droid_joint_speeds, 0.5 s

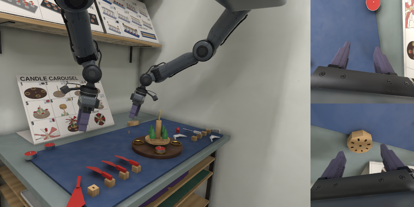R joints 31 5 -17 38 -37 -48 15, 568 -143 915, 15 23 -96, -53 84 12, 82. L joints 55 26 -95 65 -59 -30 13, 488 227 946, 9 17 -98, 92 -40 2, 55. Torso joints 717. Base. Camera -207 644 1203, 61 -77 -19, -77 -63 7

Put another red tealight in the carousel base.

[0.00, 0.00, 0.00, 0.00, 0.00, 0.00, 0.00, 0.13, 0.06, -0.04, -0.28, -0.57, 0.40, 0.36, -0.81, 0.41, 0.001, 0.000, 0.000, 0.000]
